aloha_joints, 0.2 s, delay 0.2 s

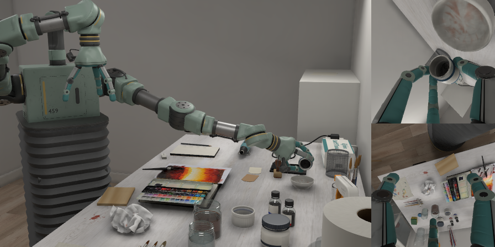R joints 120 7 -88 80 -105 125 122, 452 27 373, 0 0 -100, 0 100 0, 142, tips 0 -82 147, 71 41 147, -71 41 147. L joints 72 21 85 28 43 35 -143, 604 774 98, 20 88 -43, -40 -33 -86, 34, tips 0 53 147, 9 -4 147, -10 -6 147. Torso joints 287. Camera 1709 -286 552, -87 44 -21, 45 89 -1
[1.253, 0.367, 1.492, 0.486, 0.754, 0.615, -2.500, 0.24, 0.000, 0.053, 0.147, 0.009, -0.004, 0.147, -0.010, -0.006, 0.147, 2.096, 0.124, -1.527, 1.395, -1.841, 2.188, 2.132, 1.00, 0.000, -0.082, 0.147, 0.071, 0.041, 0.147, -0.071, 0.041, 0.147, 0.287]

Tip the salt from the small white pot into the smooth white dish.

[1.170, 0.350, 1.391, 0.474, 0.656, 0.521, -2.569, 0.13, 0.000, 0.042, 0.146, 0.009, -0.002, 0.147, -0.009, 0.004, 0.144, 2.096, 0.124, -1.527, 1.395, -1.841, 2.188, 2.132, 1.00, 0.000, -0.082, 0.147, 0.071, 0.041, 0.147, -0.071, 0.041, 0.147, 0.287]
